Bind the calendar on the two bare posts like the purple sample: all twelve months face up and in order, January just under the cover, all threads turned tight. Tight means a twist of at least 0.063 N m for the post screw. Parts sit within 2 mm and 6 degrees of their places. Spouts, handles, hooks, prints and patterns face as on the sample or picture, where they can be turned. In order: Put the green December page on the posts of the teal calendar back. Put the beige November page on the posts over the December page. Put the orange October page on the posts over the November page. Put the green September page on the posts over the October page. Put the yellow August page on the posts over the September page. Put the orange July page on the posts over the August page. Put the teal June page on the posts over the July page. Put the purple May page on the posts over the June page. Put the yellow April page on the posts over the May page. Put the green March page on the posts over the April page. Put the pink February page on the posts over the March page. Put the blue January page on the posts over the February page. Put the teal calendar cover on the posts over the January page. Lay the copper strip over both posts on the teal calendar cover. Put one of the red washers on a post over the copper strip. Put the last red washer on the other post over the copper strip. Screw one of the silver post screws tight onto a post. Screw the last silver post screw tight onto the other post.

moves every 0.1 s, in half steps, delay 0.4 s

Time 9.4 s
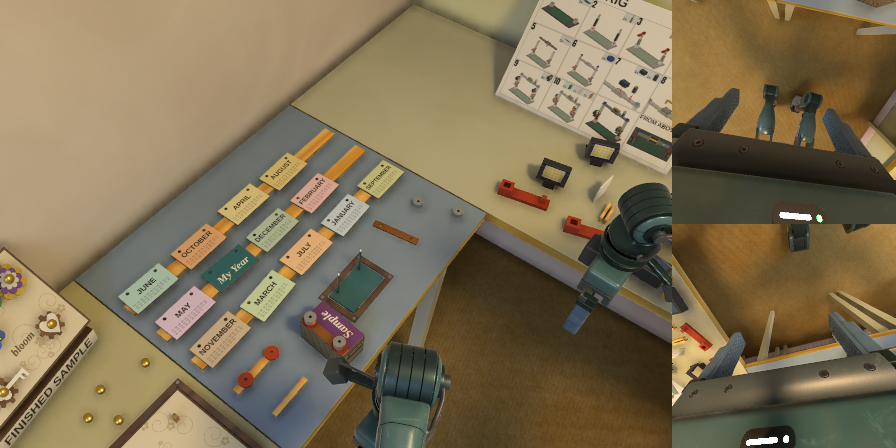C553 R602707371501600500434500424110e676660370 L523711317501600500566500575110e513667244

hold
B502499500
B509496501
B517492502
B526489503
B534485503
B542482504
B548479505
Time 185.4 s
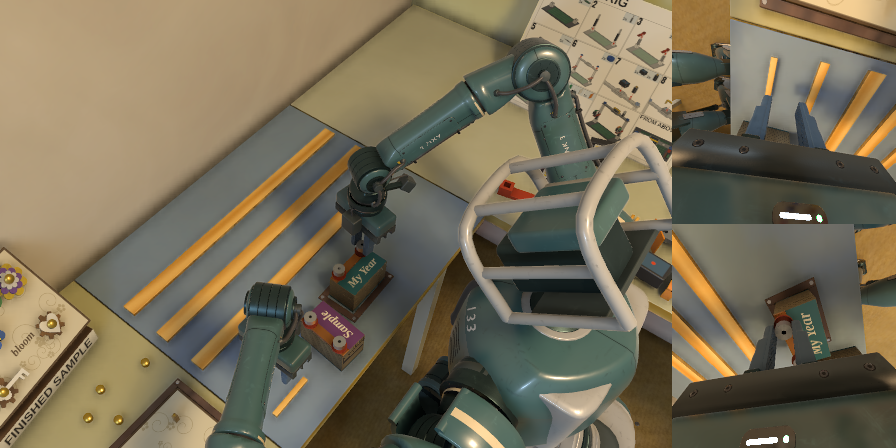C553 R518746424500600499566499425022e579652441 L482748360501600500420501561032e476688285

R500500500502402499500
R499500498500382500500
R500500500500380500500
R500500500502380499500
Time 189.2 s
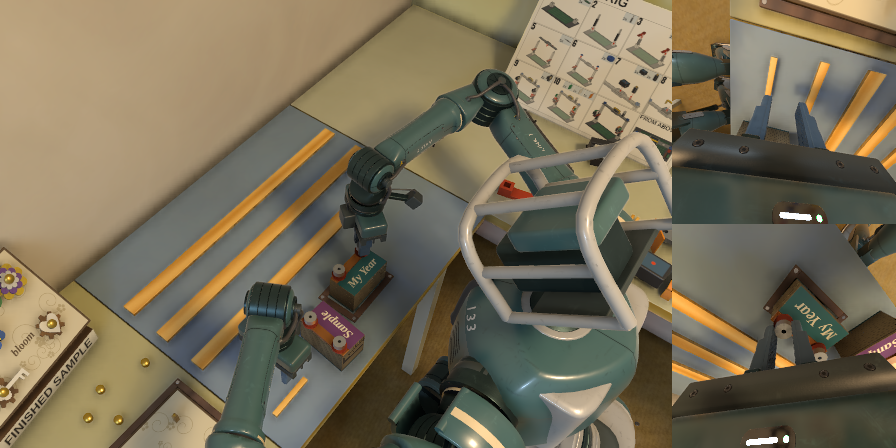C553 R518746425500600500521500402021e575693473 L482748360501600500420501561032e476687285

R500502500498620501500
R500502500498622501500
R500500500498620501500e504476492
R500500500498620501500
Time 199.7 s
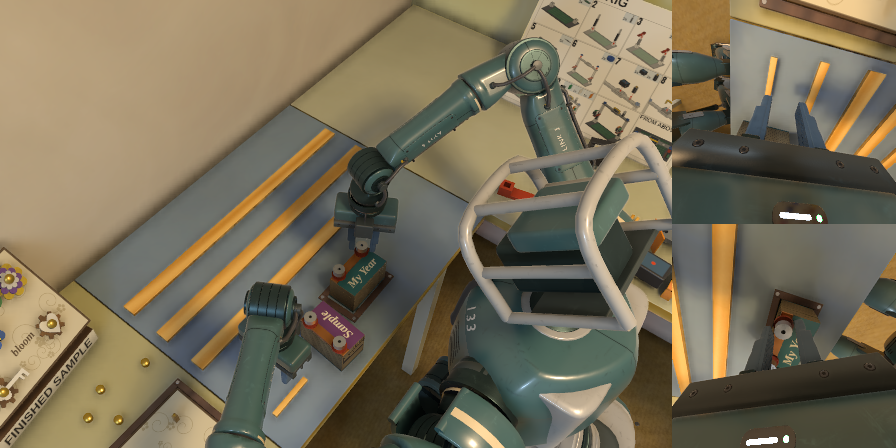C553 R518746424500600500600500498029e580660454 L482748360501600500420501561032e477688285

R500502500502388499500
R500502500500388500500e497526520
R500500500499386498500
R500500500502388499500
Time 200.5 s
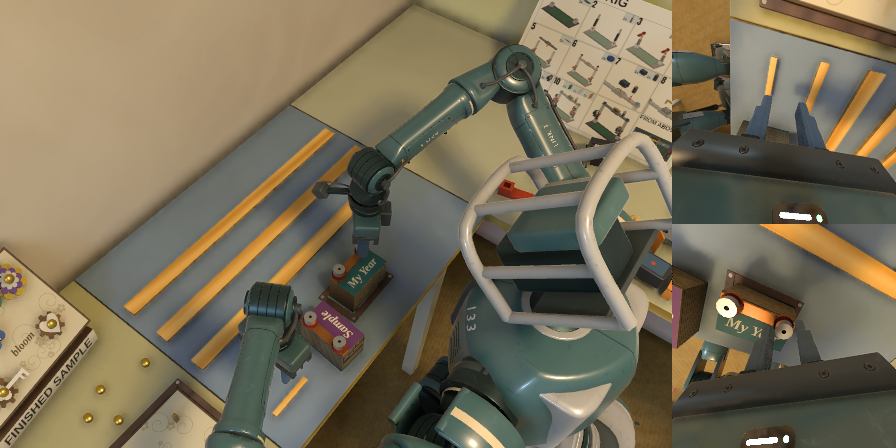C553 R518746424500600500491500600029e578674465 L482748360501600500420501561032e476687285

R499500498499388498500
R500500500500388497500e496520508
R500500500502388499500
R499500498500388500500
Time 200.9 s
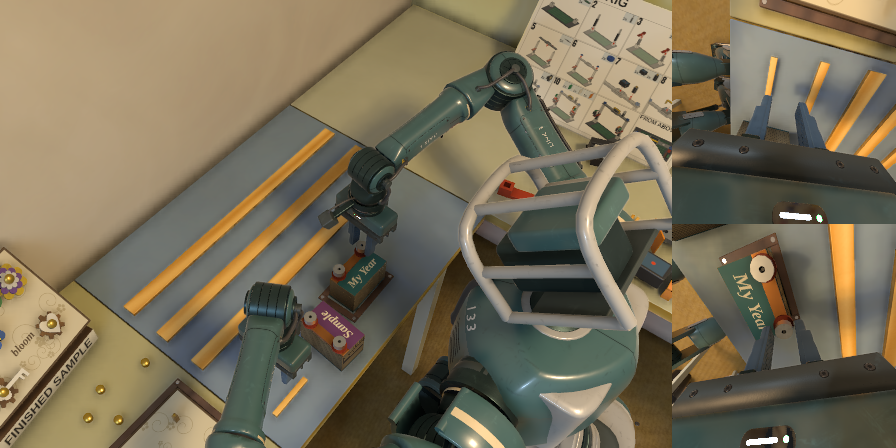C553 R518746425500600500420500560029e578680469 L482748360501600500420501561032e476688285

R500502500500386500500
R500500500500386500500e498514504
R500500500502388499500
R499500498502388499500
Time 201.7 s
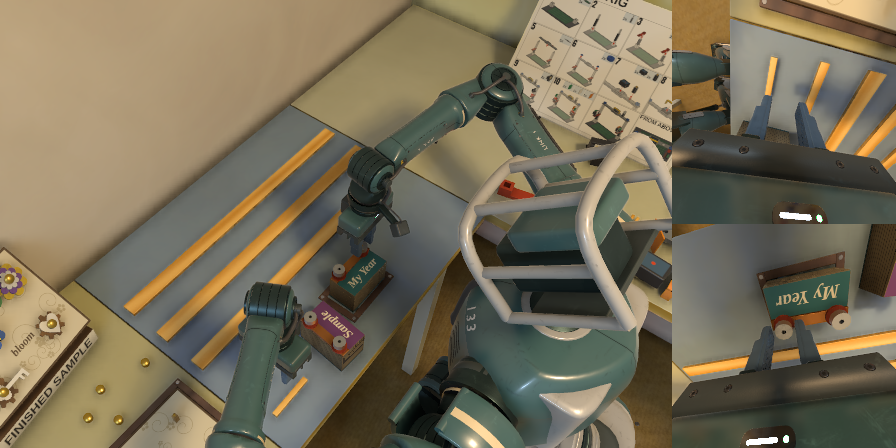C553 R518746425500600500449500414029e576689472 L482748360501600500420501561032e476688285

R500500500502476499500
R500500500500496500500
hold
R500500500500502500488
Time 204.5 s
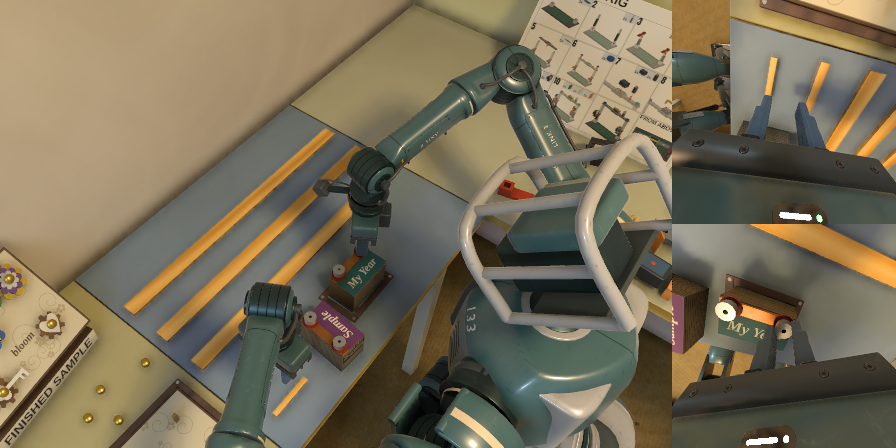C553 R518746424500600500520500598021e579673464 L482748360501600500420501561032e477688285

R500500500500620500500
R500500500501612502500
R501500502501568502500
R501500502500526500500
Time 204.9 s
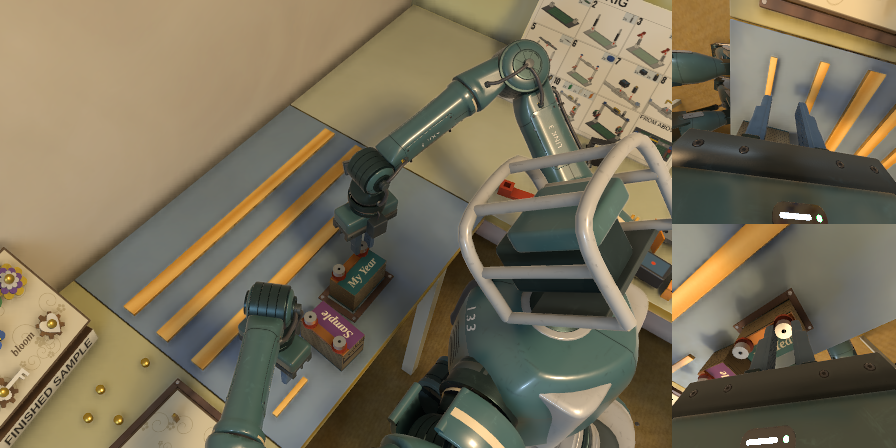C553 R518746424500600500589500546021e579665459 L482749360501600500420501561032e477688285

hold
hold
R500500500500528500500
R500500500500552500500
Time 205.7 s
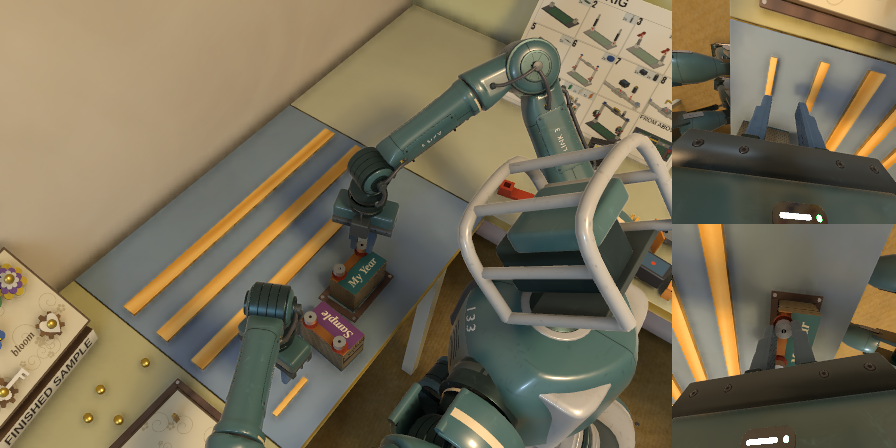C553 R518746424500600500593500464021e580658452 L482748360501600500420501561032e477688285

R501500502500550500500
R500500500503536500500
R500500500502512499500
R500500500500502500500
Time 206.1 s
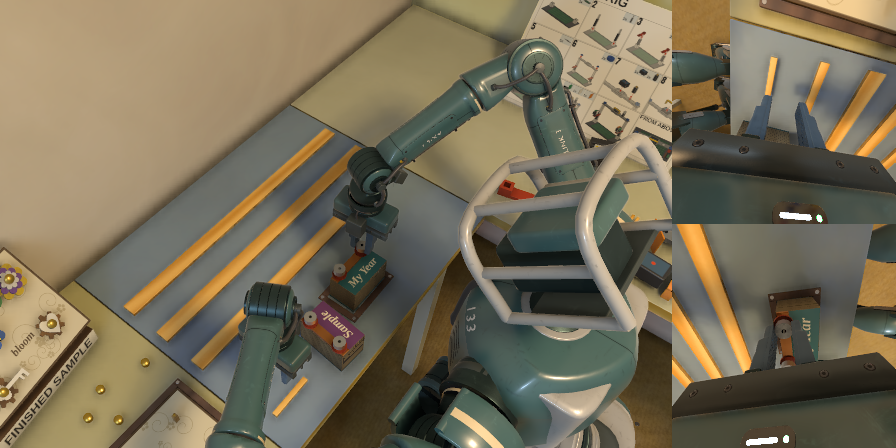C553 R518746424500600500585500448021e580657450 L482748360501600500420501561032e477688285

hold
R501500502
R501500502500498500510
R500500500500494500508
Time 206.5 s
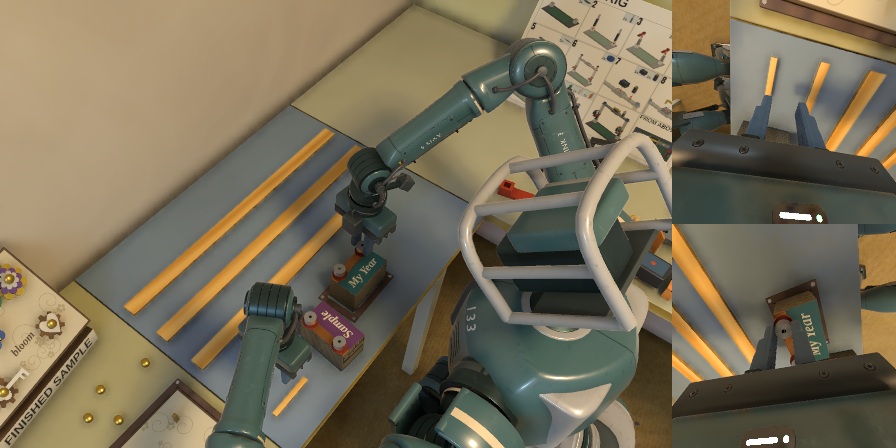C553 R518746424500600500570500429021e579654445 L482748360501600500420501561032e476688285

R500500500500482500500
R499500498502446499500
R500500500502408499500
R500500500500392500500
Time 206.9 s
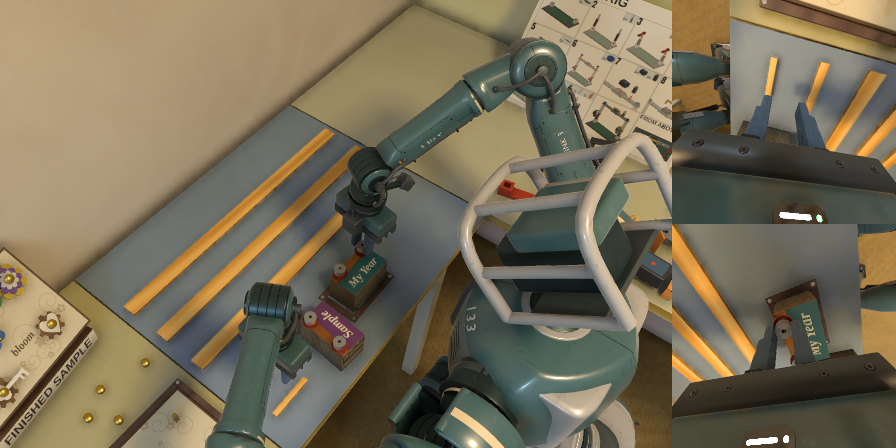C553 R518746424500600499570500429021e580654446 L482748360501600500420501561032e476688285

R500500500500388500500
R499500498500388500500
R500500500500388500500
R500500500502388499500
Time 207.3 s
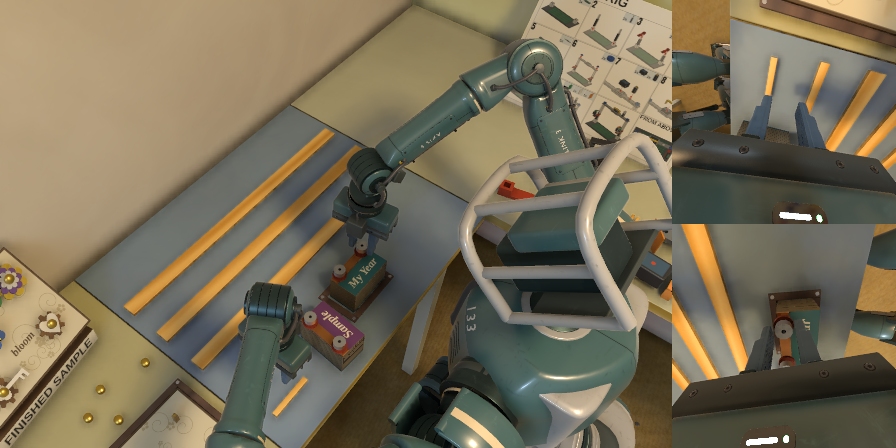C553 R518746424500600500592500461029e579657450 L482748360501600500420501561032e476688285

R500500500502388499500
R500500500502388499500
R500500500499388498500e497528520
R502500499499386498500
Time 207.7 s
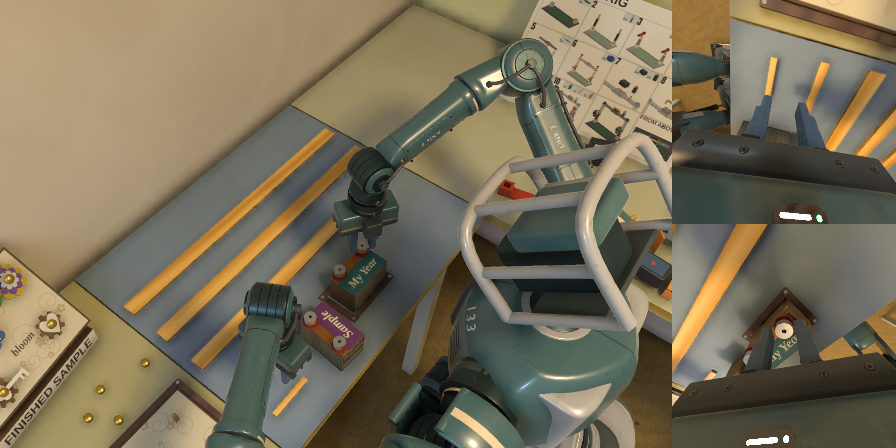C553 R518746424500600500591500542029e579665459 L482748360501600500420501561032e477688285

R500500500500386500500
R500500500502388499500
R500500500502388499500
R500500500500388500500e496524511
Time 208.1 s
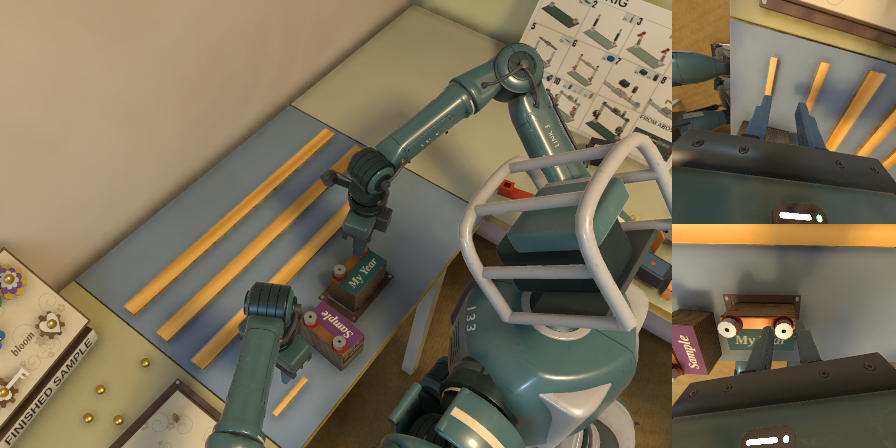C553 R518746424500600500530500595029e579672464 L482748360501600500420501561032e477688285

R500502500500388500500
R500500500502388499500
R500500500502388499500e496522508
R499500498499388498500
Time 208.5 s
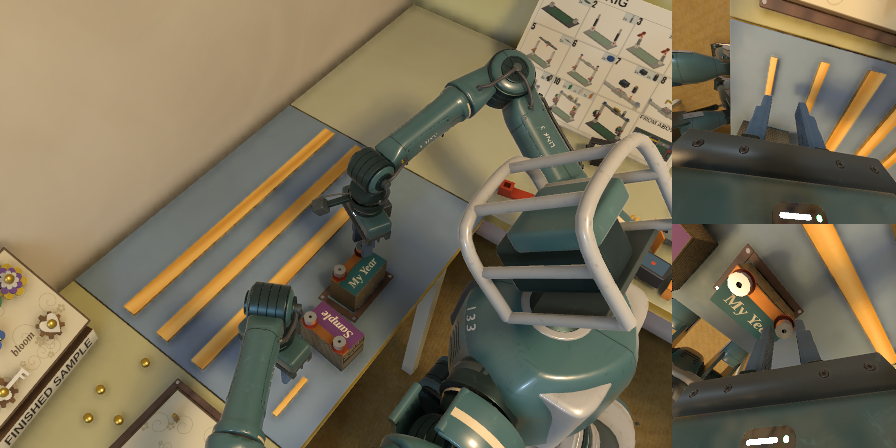C553 R518746424500600500449500586029e578678468 L482748360501600500420501561032e477688285

R499500498499388498500
R498500501502388499500e495518506
R500500500502388499500
R499500498500388500500
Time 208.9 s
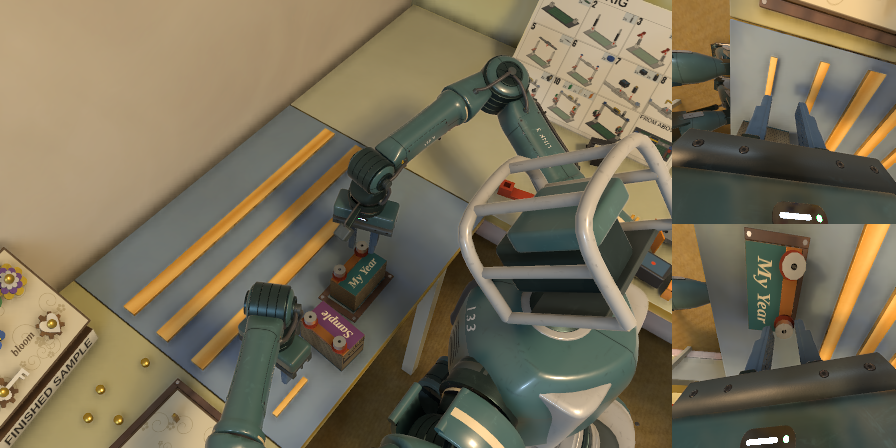C553 R518746425500600500402500520029e577683470 L482749360501600500420501561032e477688285

R500502500500386500500
R500500500502388499500e498514504
R502500499502388499500
R500500500502388499500
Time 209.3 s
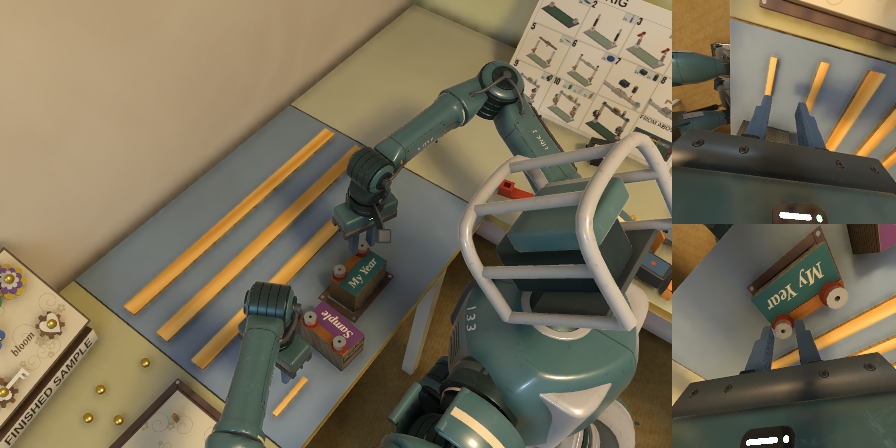C553 R518746424500600500420500441029e576688472 L482748360501600500420501561032e476687285

R500500500500394500500
R500500500500434500500
R500500500500476500500
hold
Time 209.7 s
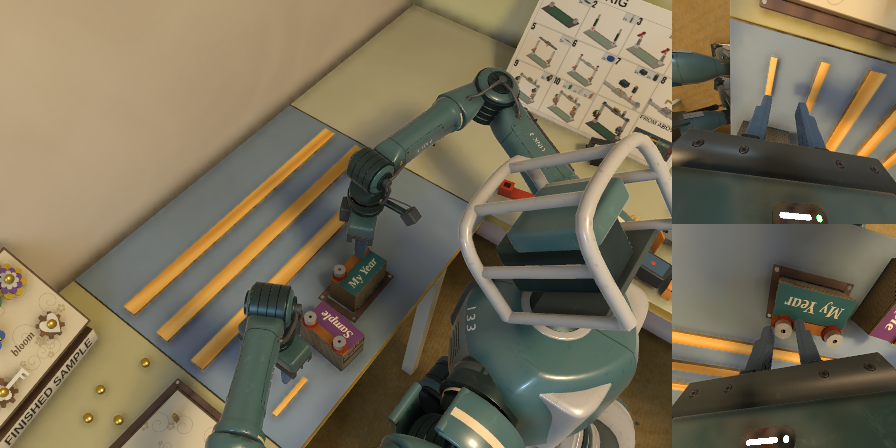C553 R518746424500600500490500400029e575692473 L482748360501600500420501561032e476688285

hold
R500500500500508500489
R500500500500520500500e500490497
R500500500500558500500
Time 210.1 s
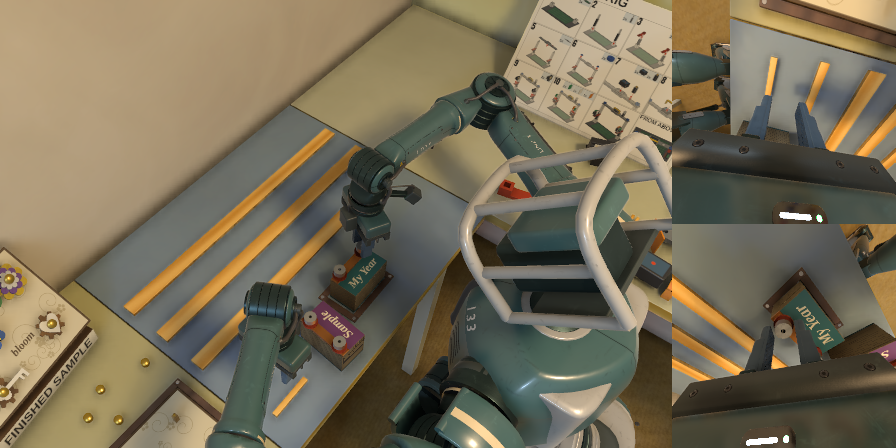C553 R518746424500600500540500408029e575695473 L482748360501600500420501561032e476688285

R500500500500596500492
R500500500500614500500e504478495
R500500500498618501500
R500500500498618501504
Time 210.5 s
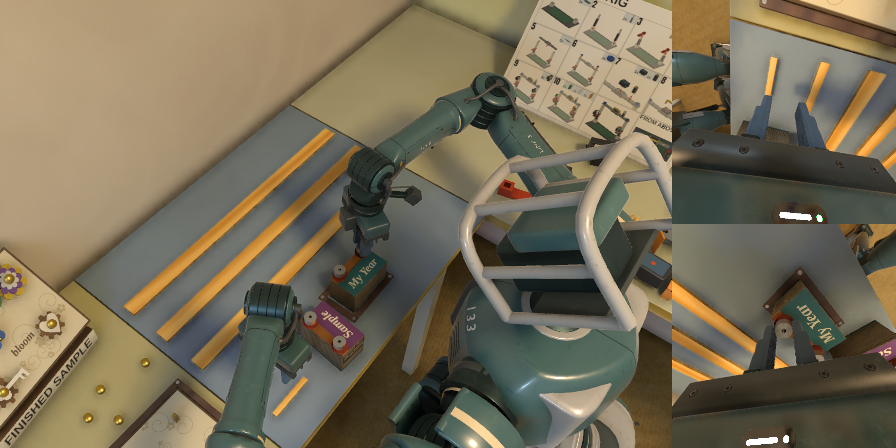C553 R518746424500600500534500406022e575695473 L482748360501600500420501561032e476688285

R500500500498620501500e504480495
R500500500500618500500
R500500500498616501500e505478494
R501500502500620503500
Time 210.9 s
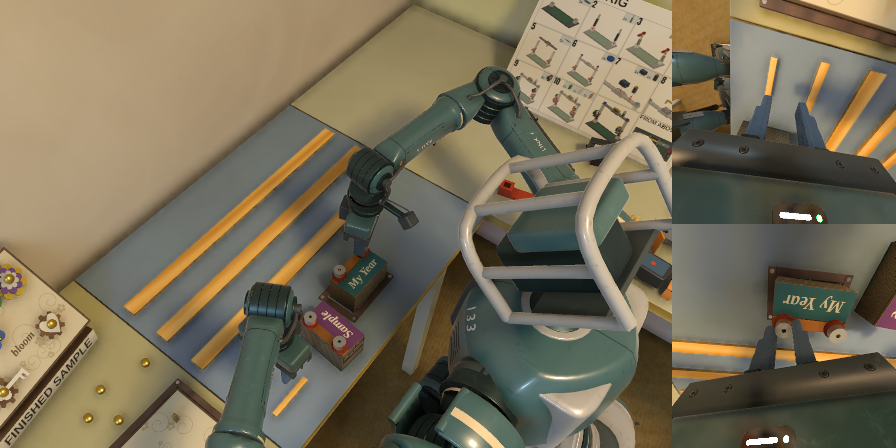C553 R518746424500600500458500409022e576691472 L482749360501600500420501561032e476688285

R500500500500618503500e507474492
R500502500498618501500
R500502500498610501500
R500502500501570502500
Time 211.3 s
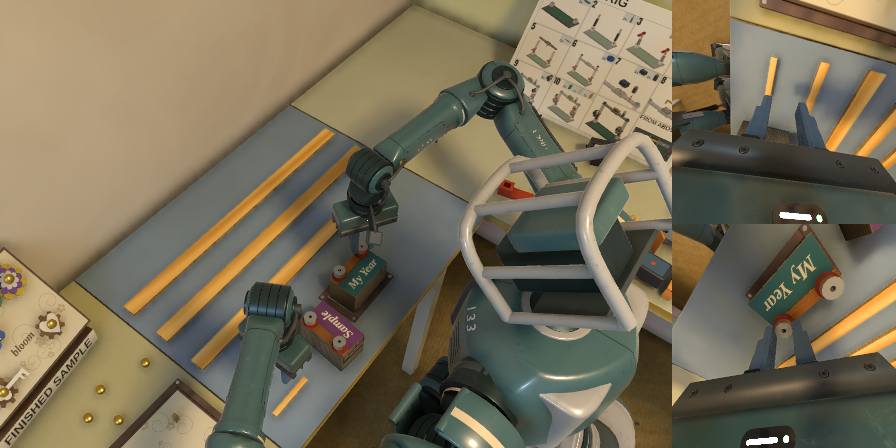C553 R518746424501600500403501475022e576686471 L481748360501600500420501561032e476688285

hold
hold
R500502500500500500500
hold
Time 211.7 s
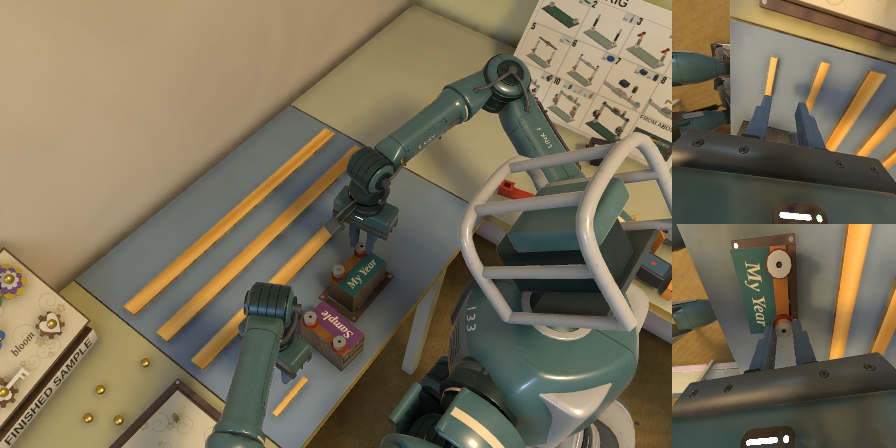C553 R518746424500600499418501557022e577681469 L482748360501600500420501561032e476687285

R500500500500504500500
R500500500501528502500e504488495
R501500502501550502500
R500500500500538500500
R498502501500514500500
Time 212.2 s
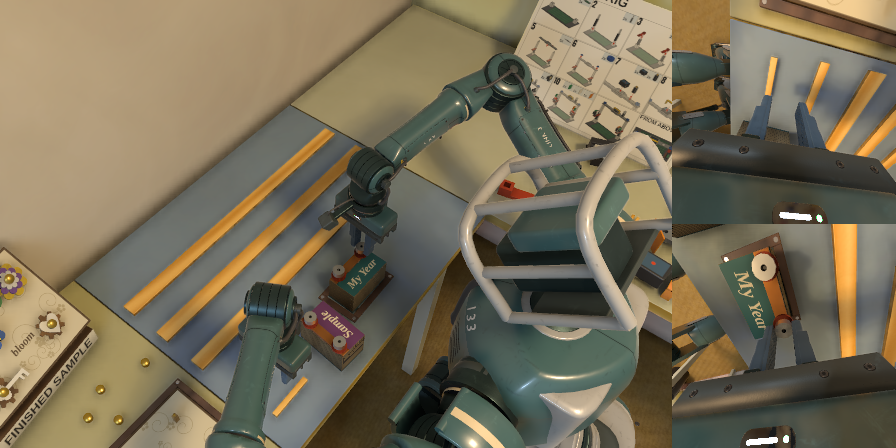C553 R518746424500600500425500566022e577681469 L482748360501600500420501561032e476687285

hold
hold
R500500500501528502500
R500500500501550502500
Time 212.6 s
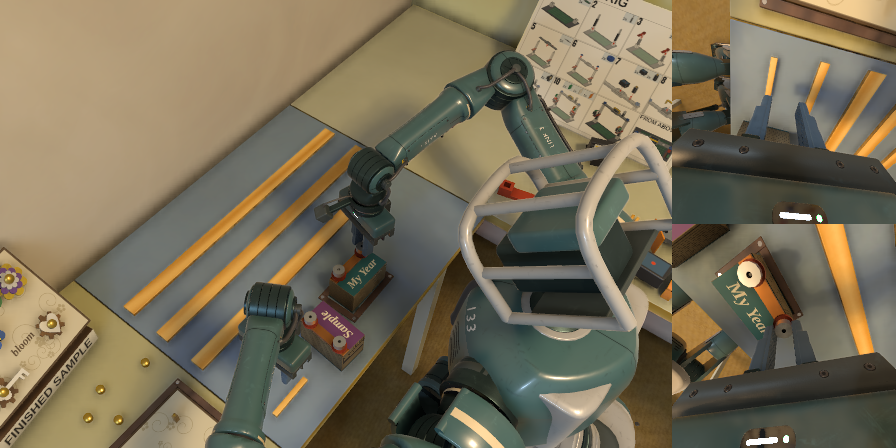C553 R519746424500600500444500583022e578679468 L482748360501600500420501561032e477688285

R500500500500536500500
R498500501500512500500
Re502492496
R500500500
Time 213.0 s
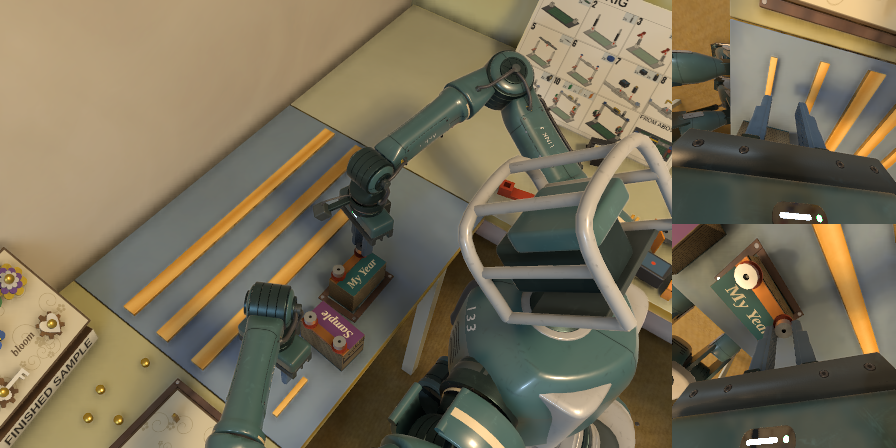C553 R518746424500600500452500588022e578678468 L482748360501600500420501561032e477688285

hold
R500500500501508502500
R500500500501548502500
R500500500500592500500
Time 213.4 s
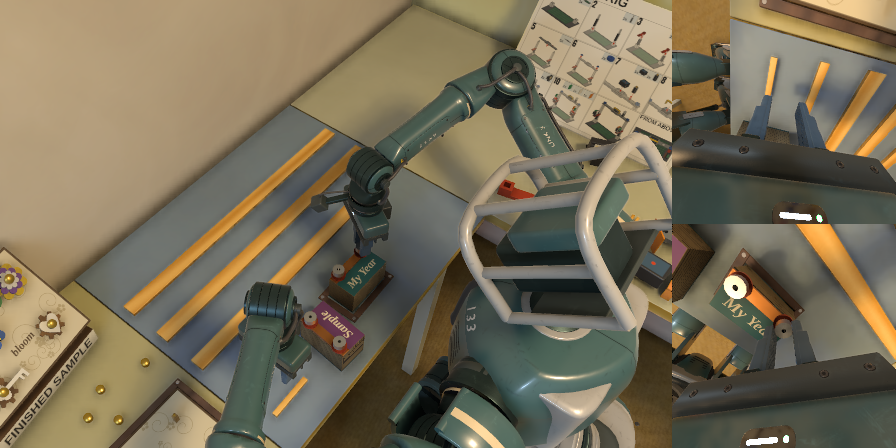C553 R518746424500600500466501594022e578677467 L482748360501600500420501561032e476688285

R500502500500612500500e504470482
R500500500501616502500
R500500500501616502500
R500500500498616501500e504466475
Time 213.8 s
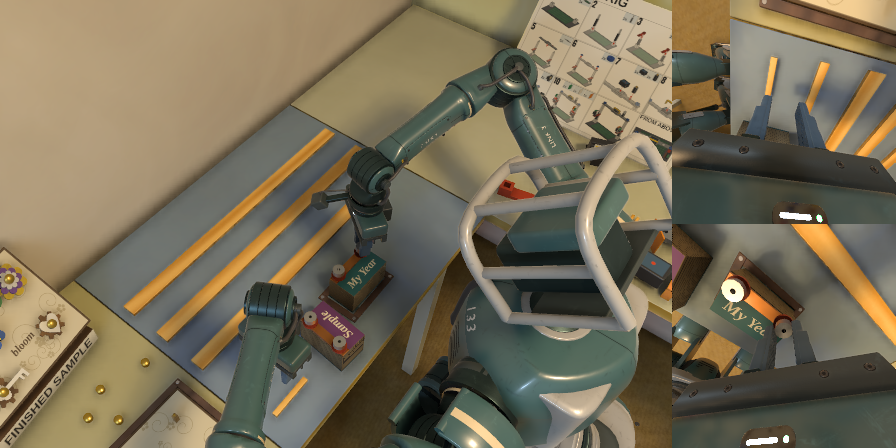C553 R518746424500600500481500598022e578676466 L482748360501600500420501561032e477688285

R500500500498618501500
R500500500500618500500
R500502500500618500500
R498502501501608502500
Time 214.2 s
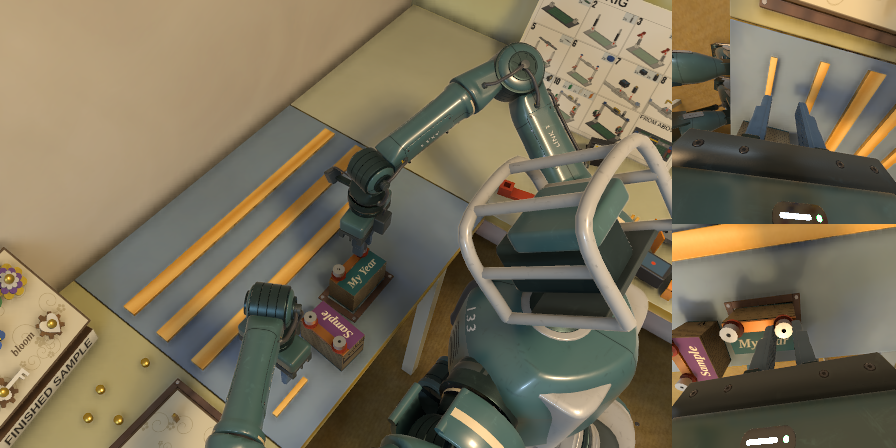C553 R518746424500600500561500579022e579670462 L482748360501600500420501561032e477688285

R500500503501568502500
hold
hold
R500500500500500500500
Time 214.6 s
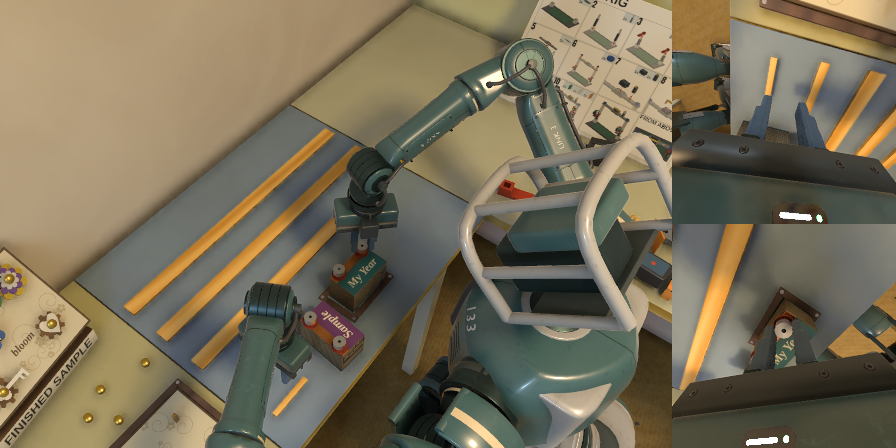C553 R518746424500600500600500503022e579662456 L482748360501600500420501561032e477688285

hold
R500500500500504500500
R500500500501528502500
R500500500501550502500
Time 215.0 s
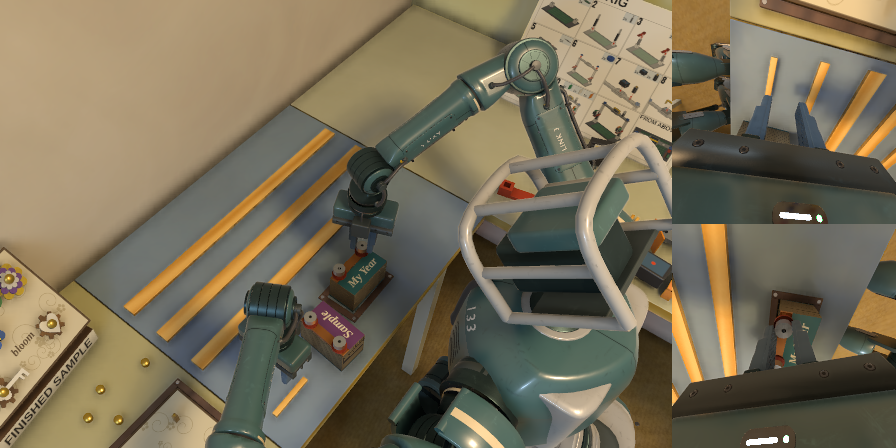C553 R518746424500600500596500473022e579660453 L482748360501600500420501561032e477688285

R500500500500538500500
hold
R500502503500502500500
hold
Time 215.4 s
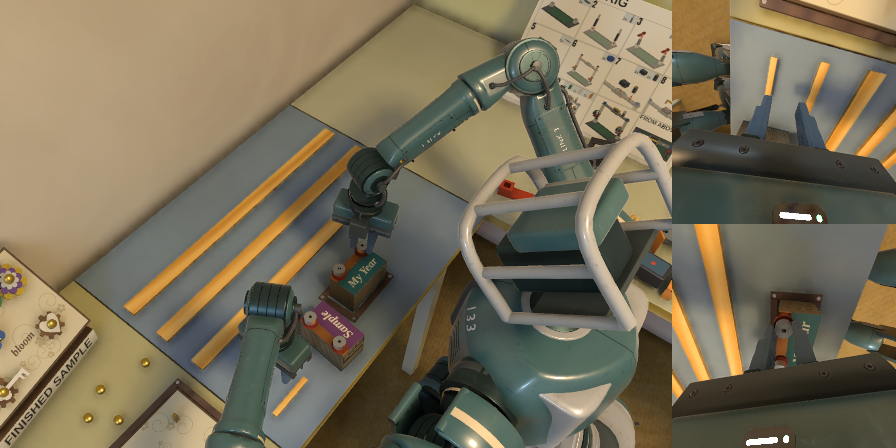C553 R518746424500600500592500460022e579659452 L482748360501600500420501561032e477688285

R501500502501504502500
R500500500501528502500
R500500500500548500500
R500502500500536500500
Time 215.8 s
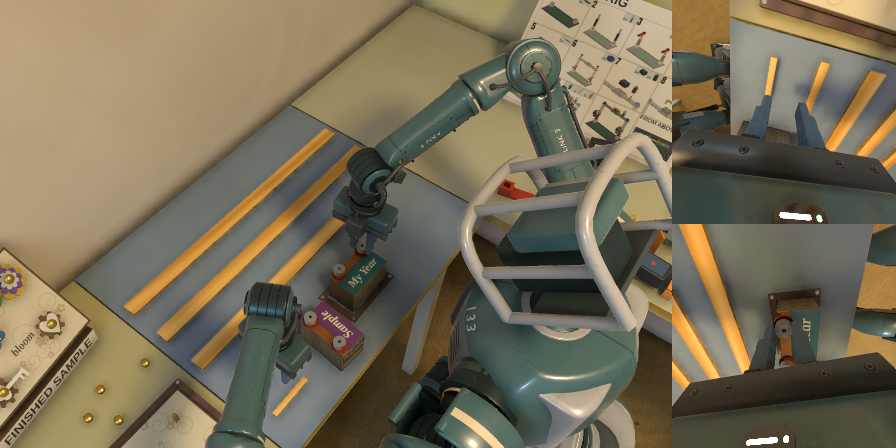C553 R518746424501600500586499449022e579658451 L482748360501600500420501561032e476688285

hold
hold
R500502500501494502510
R500502500501482502507
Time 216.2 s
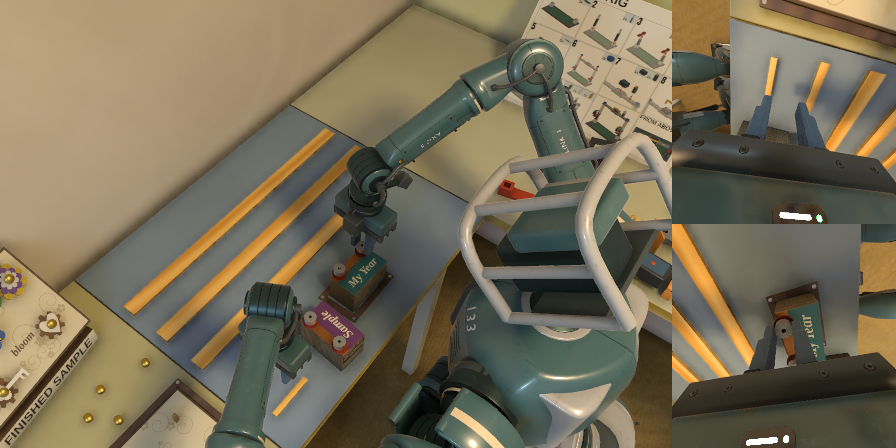C553 R518746424501600500573499431022e579656449 L482748360501600500420501561032e476688285

R500502500500444500500
R500502500499406498500
R500500500500390500500e498528534
R500500500502386499500
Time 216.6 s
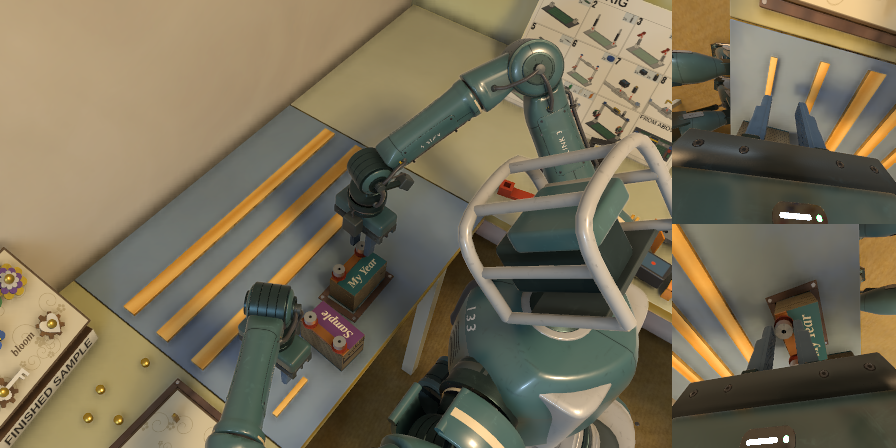C553 R518746424500600500573500432030e579656448 L482748360501600500420501561032e476688285

R502500499502386499500
R500500500500386500500
R500500500500386500500
R500500500502386499500
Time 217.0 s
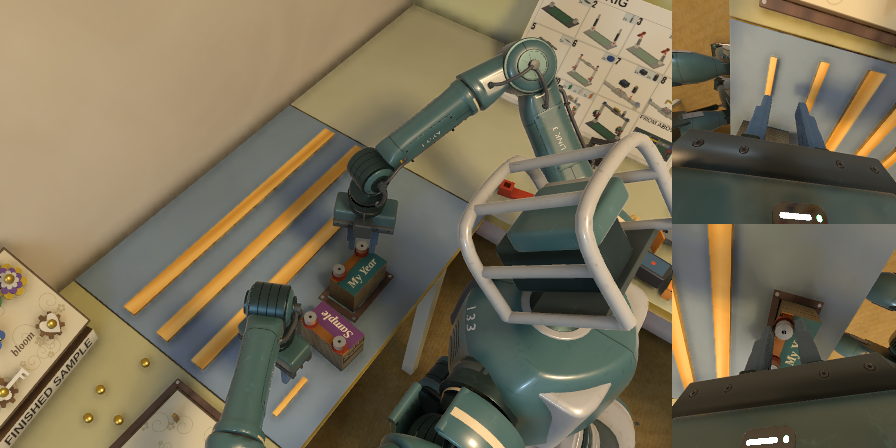C553 R518746424500600500600500494029e579661454 L481748360501600500420501561032e476688285

R499500498502386499500
R500500500499386498500e496528518
R500500500499386498500
R500500500500384500500
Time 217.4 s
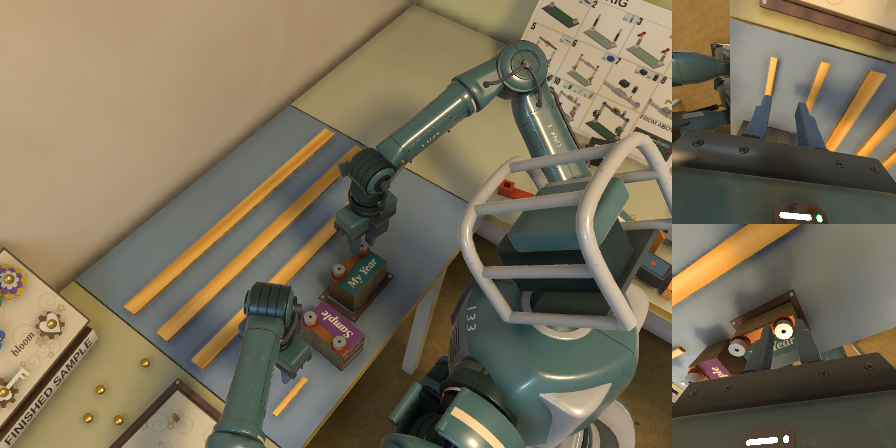C553 R518746424500600500570500571029e579668461 L482748360501600500420501561032e476687285

R500502500502386499500
R500502500502388499500e496524511
R500500500500386500500
R500500500500386500500
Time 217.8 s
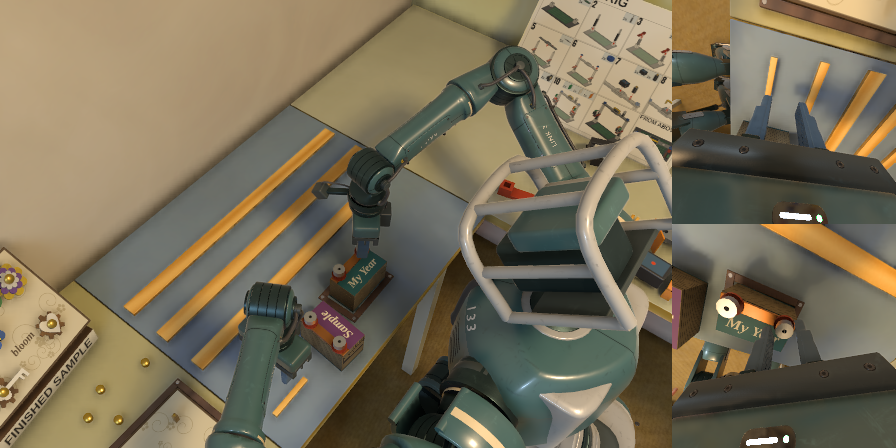C553 R518746424500600500492500600029e578675466 L482748360501600500420501561032e476687285

R500500500502386499500
R500500500502384499500e495520506
R499500498500386500500
R500500500499386498500
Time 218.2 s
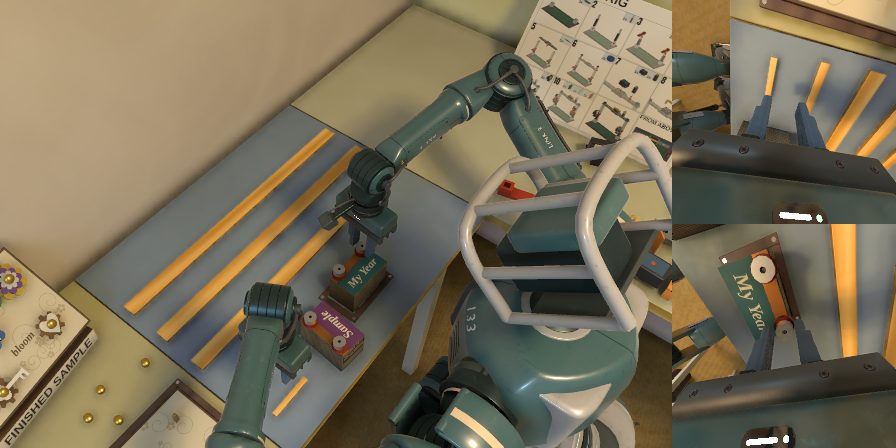C553 R518746424500600500420500560029e577681469 L482748360501600500420501561032e477688285

R500500500502386499500e495522506
R498500501502384499500
R500500500502386499500e495516504
R499500498500384500500
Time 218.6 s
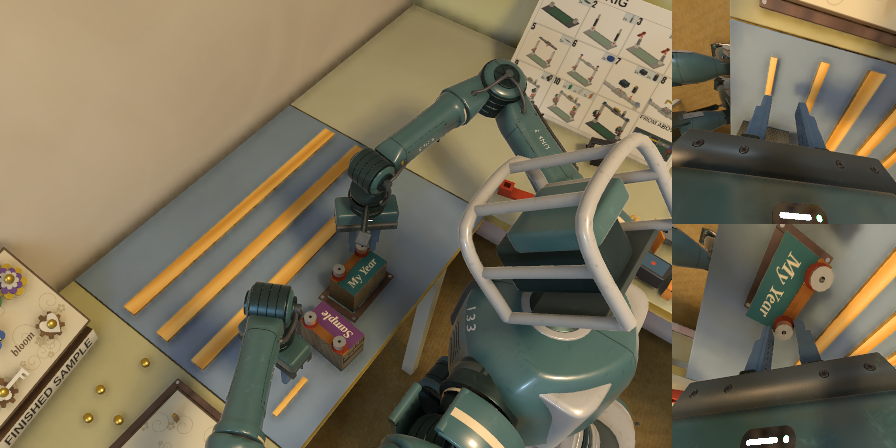C553 R518746424500600500402499480029e577686471 L482748360501600500420501561032e477688285

R500500500500386500500
R500502500502394499500
R500500500502434499500
R499500498500476500500
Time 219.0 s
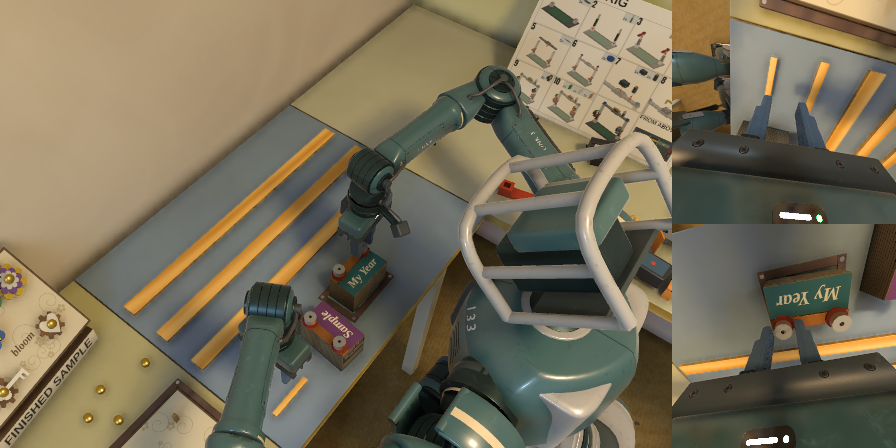C553 R518746425500600500452500412029e576690472 L482748360501600500420501561032e476687285

hold
R500500500
R500500500500502500488e500492497
R500500500500508500500
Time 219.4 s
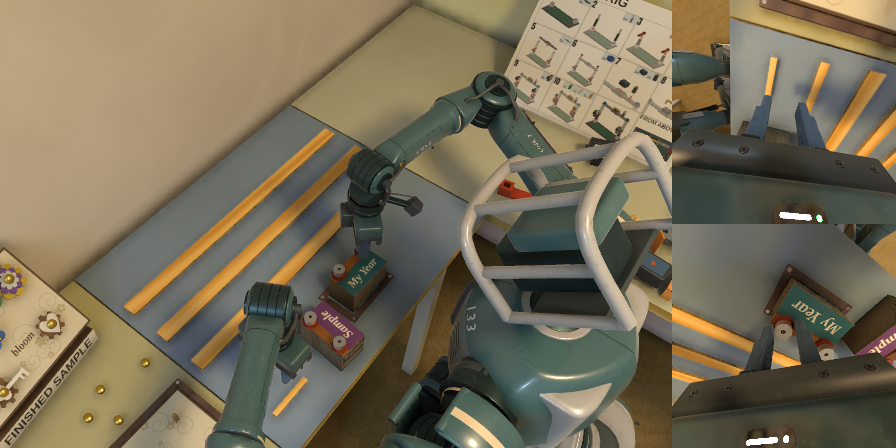C553 R518746425500600500511500401029e575694473 L482748360501600500420501561032e476687285

R500500500500518500500
R501500502500554500500
R501500502500592500500
R500500500500608500493e504478495
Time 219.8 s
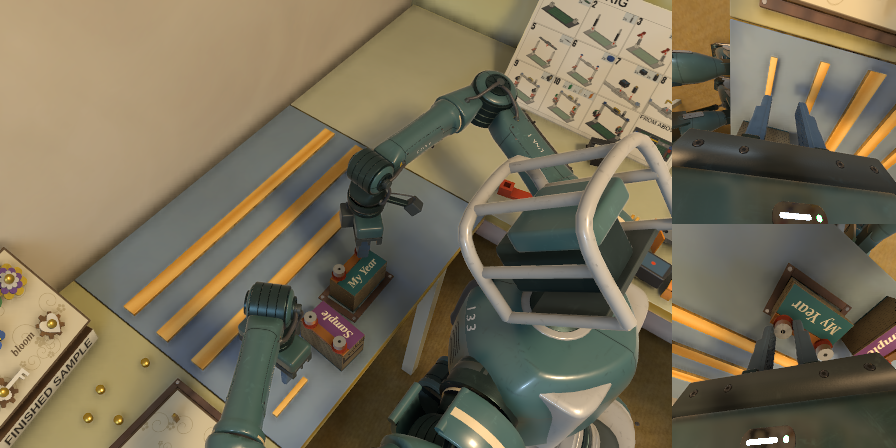C553 R518747424500600500511500401022e575694473 L482749360501600500420501561032e476688285

R500500500498610501504
R500500500498612501500
R500500500498612501500e502480493
R500500500498612501500
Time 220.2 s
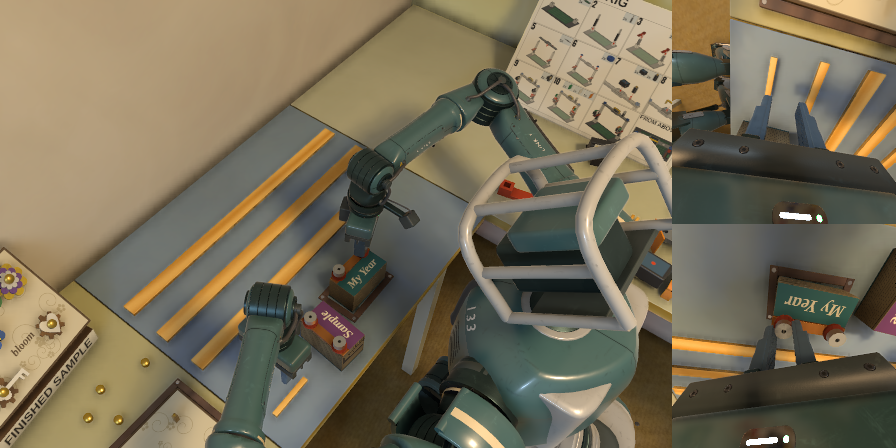C553 R518747425500600500463500407022e575692473 L481748360501600500420501561032e476688285

R502500499498614501500
R500500500498614501500e504476492
R500500500500612500500
R500500500500612500500
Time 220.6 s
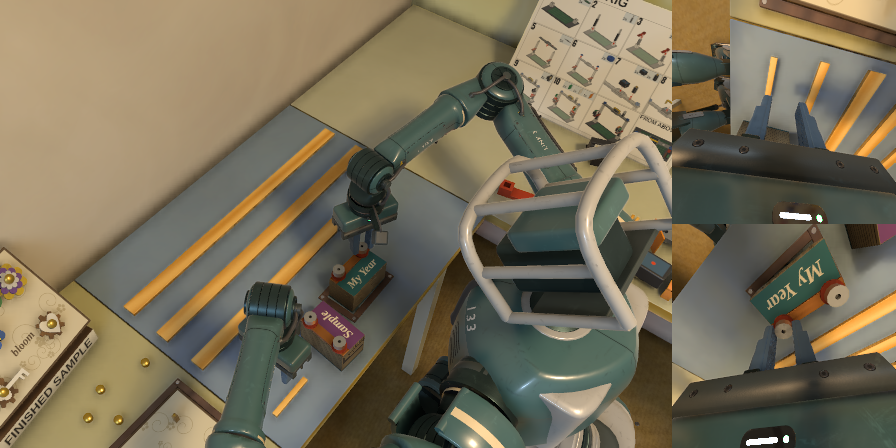C553 R518747425500600500407500464021e576688471 L482748360501600500420501561032e477688285

R500500500500614503500e506474488
R500500500500616503500
R500500500500614503500
R498500501500612500500e504470485
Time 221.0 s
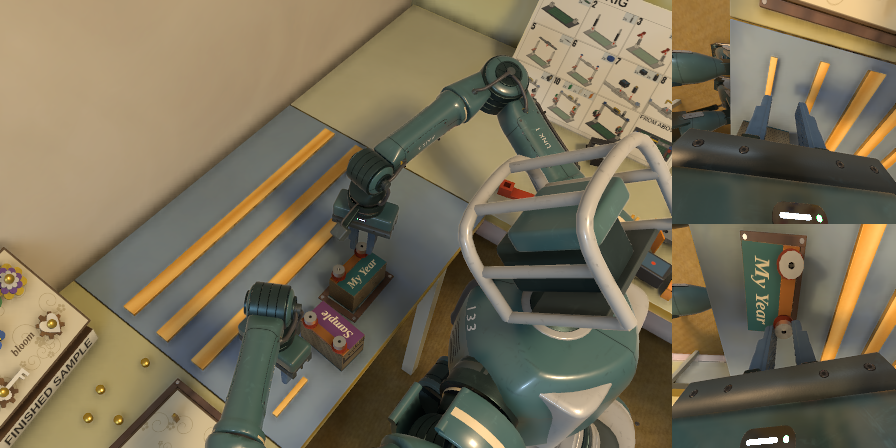C553 R518747424501600500411500545021e577683470 L482748360501600500420501561032e476687285

R500500500500612500500
R500500500501614502500
R501500502501614502500
R498500501501614502500e503468478
